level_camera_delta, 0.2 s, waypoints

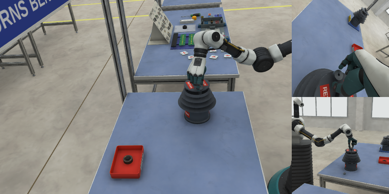R 178 700 1092, 0 100 1, -43 1 -90, 23, tips 15 21 124, 15 73 126, 6 43 74, -10 40 66, -22 39 59. Base. Camera 923, -7 56 83, 99 12 0

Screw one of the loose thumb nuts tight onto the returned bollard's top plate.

R500499500499464500500t500500500i500500500m500500500r500500500l500500500 B500500500
